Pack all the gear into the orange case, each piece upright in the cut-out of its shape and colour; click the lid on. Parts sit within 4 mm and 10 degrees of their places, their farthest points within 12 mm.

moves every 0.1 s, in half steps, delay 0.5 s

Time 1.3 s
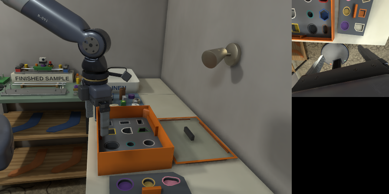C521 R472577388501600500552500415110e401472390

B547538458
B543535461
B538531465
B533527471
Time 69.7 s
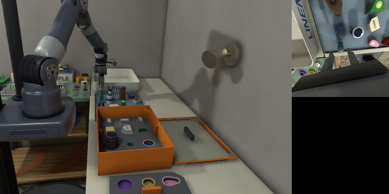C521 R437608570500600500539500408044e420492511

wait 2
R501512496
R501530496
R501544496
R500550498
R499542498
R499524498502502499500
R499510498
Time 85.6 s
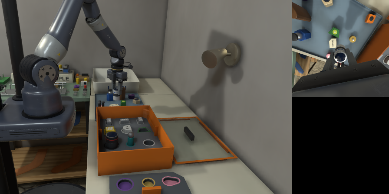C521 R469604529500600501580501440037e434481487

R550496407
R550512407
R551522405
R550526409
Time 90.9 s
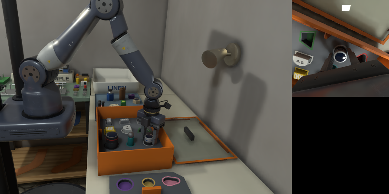C521 R514624443500600500580500440048e468494445

R490444522
R481454551500498500500
R473472576500498500495
R468480593500498500500
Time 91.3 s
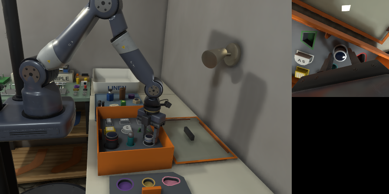C521 R514621443500600500580500440048e468494445

R465480598500496500500
R465482598
R467482599502498500500
R467482597502498500500
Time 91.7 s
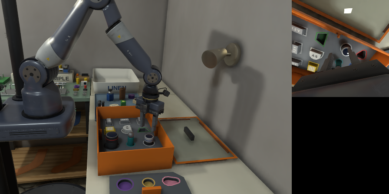C521 R511611451500600500580500440048e460487449

R465482598502496500500
R464486600
R465492598500496500500
R465496596
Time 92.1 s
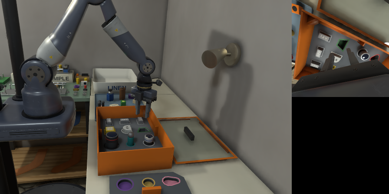C521 R504607472500600500581499442043e454483460

R467498599502498500500
R467500599502496500500
R467498599
R465498598500498500500
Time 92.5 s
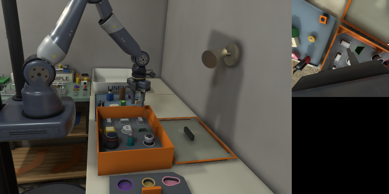C521 R497604495500600500583500444043e449481470

R464500600502496500500
R467500597
R467498599502498500500
R464498600500498500500
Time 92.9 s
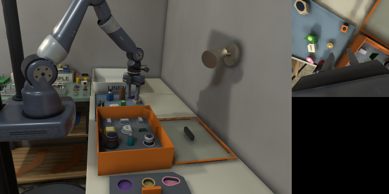C521 R490604517500600500584500446043e445483481

R465500596500496500500
R467500597
R467498599502498500500
R469500591502498500500
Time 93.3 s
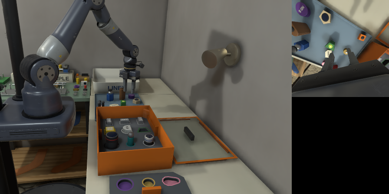C521 R483604539500600500585500448043e442487492

R472504578502496500500
R480510555
R488514532
R495514513
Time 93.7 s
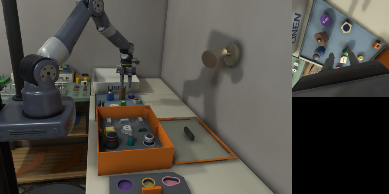C521 R476604561500600499586500449043e439494504

R497510505
hold
hold
hold
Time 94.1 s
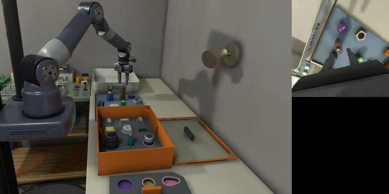C521 R471606577500600500587500451043e437502513

hold
hold
R501498496
hold
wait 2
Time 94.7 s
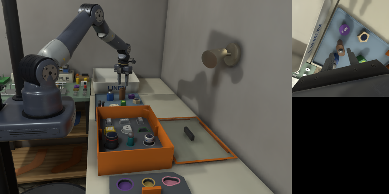C521 R471608578500600500587501451043e437504515

R499510498
R499526498500498500500
R499538498
R499544498
R499536498
R499522498
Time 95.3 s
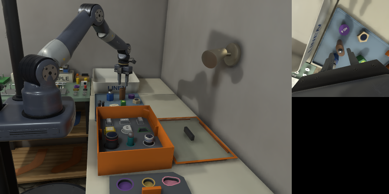C521 R471608578500600500587501451043e437504515

R499510498
hold
hold
R500498498500500500471
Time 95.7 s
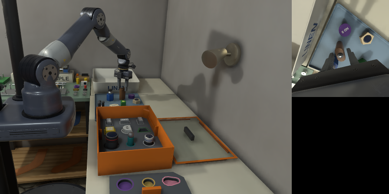C521 R471617578499600500588501452043e439508517

hold
hold
hold
hold
hold
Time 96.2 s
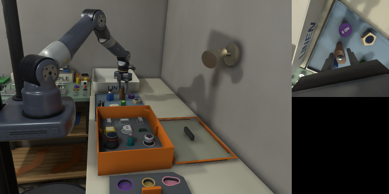C521 R471619578500600500588501452043e439510518

R499496498
R499482498
R500464494
R501450473500504498500
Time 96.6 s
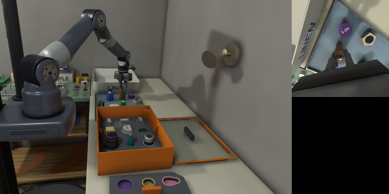C521 R471619578499600500588500452026e439510518

R502446449500508500500
R505450423500510500500
R508458403500514500500
R507464397498516500500
R508466395498516500500
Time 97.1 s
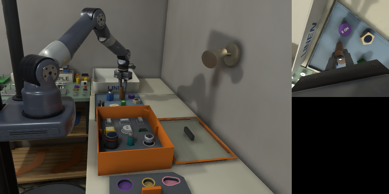C521 R471615578500600500588500452025e439508517

R506470394500516500500
R506474394500516502500
R506474392498516501500
R508474393498514500500
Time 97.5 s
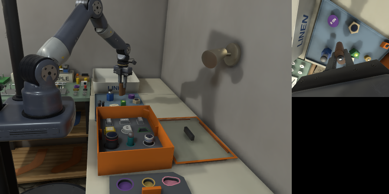C521 R472605562500600501584500445025e437494506

R509474391500514500500
R506474392500516500500
R506474394498516500500
R508476393498516500500
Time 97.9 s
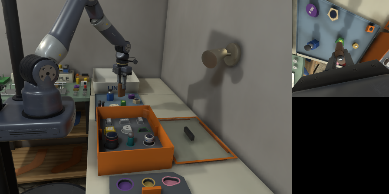C521 R473599539500600501576501435025e435483491

R508484393500516500500
R509492391500516500500
R509498391498516500500
R509502391498516500500
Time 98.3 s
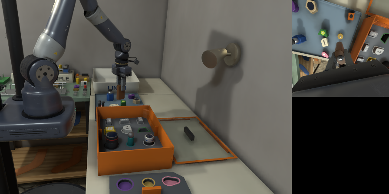C521 R474594516500600501568501427025e431475476

R509504391498516500500
R509506391498516500500
R509506391500516500500
R509506391500516500500
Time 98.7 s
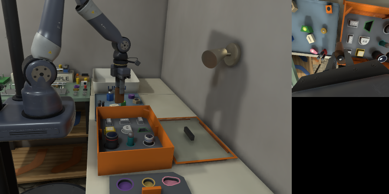C521 R476591493500600501559501419025e426470463

R510506393498516500500
R509506389498516501500
R509506391498516501500
R511508391498516500500
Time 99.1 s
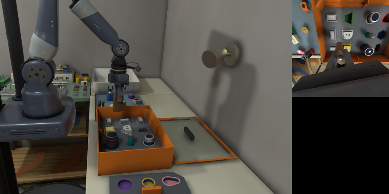C521 R477592469500600500548500413025e424469455

R511520398498514500500
R509534405498514500500
R508552419498512500500
R507560440500508500500
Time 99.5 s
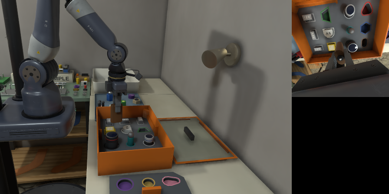C521 R478593445500600501537501407025e426469448

R505552462500504500500
R503536480498502500500
R500522492
R499512496
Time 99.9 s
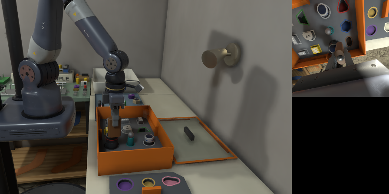C521 R480597423500600500526500403025e432472439

R500504498
hold
R500500502
hold
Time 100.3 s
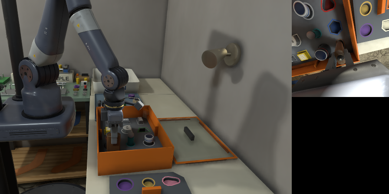C521 R480608414500600500522500402025e442477431

hold
hold
hold
R500500502
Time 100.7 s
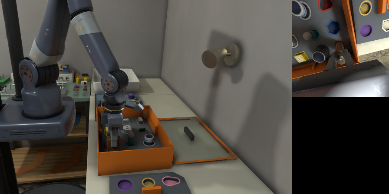C521 R481610413500600500522500402025e443478430

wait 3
R498500500
R498504500
R500508500
R500508500
R500508500
R500508500
R500508500
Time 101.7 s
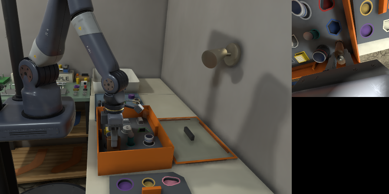C521 R480610414500600500522500402025e444478431

R498508500
R498510500
R500510500
R500508500
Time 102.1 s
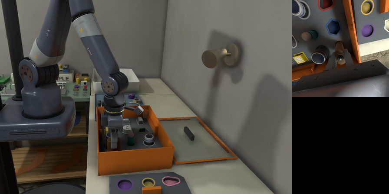C521 R481612414500600500522500402025e445479430

R500508502
R498508501
R498510500
R498510500
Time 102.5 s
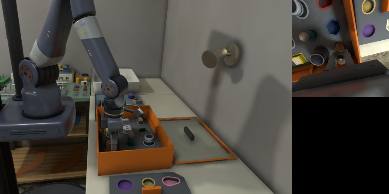C521 R480615414500600500522500402025e447480429

R500508500
R500506500
R500504500
R498504500
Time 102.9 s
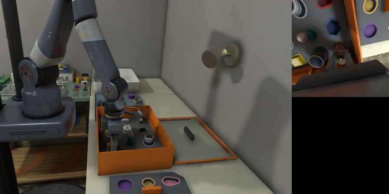C521 R481617414500600500522500402025e449482428

hold
hold
R500500500
hold
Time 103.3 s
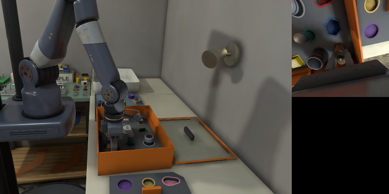C521 R481619414500600500522500402025e450483427

R500500500500500500511
hold
hold
hold
R500490500
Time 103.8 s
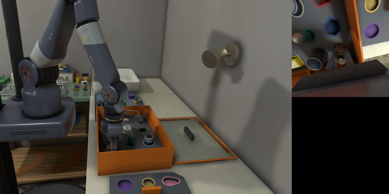C521 R480619414500600500522500402025e451483427

R500476500
R497460505500502500500
R494446515500504500500
R489450536500506500500
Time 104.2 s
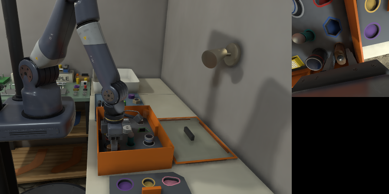C521 R481620414500600500522500402036e451483427

R484468564500512500500
R479486585500516500518
R474494595500518500500
R471496598500518500500
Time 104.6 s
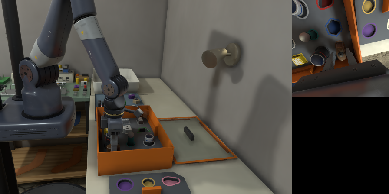C521 R480613414500600500521500402036e447480429

R469498597502518500500
R469498599502520499500
R468496601500520498500
R467496599502518500500
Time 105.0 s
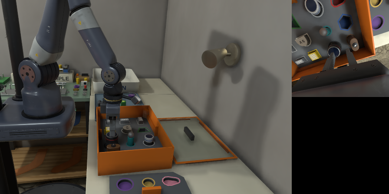C521 R477607429500600499512499401042e439475438

R467498599502518500500
R465498598502520500500
R465498598502520500500
R464498596502520500500
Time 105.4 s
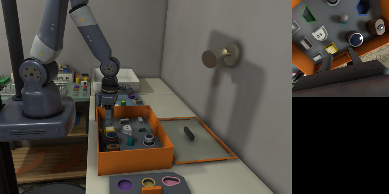C521 R471607452500600499497499400054e435472449

R463500598502520500500
R461500599502518500500
R461500597502518500500
R462502594502518500500
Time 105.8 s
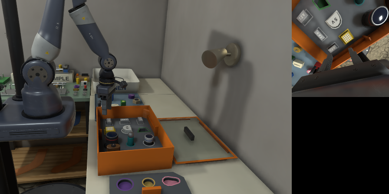C521 R463606473500600499483499401054e431471459

R466506586502518500500
R473508567502514500500
R481510545502508500500
R490510524502504500500
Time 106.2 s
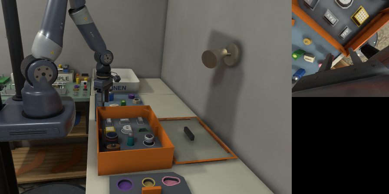C521 R455606495500600499469499405054e427472469

R495508513502504500500
R496504507
R500502502500500500500
R500500498
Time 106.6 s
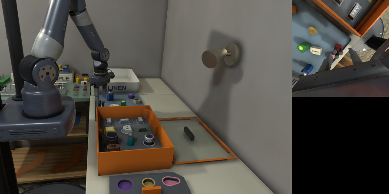C521 R449607511500600500458500409054e425474479

hold
hold
hold
hold
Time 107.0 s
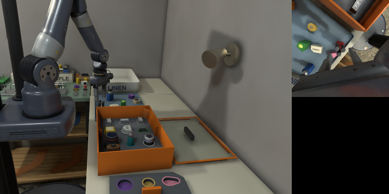C521 R447609515500600500456500410054e425475483

R501498496
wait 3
R500512498500502500500
R499526498
R499540498
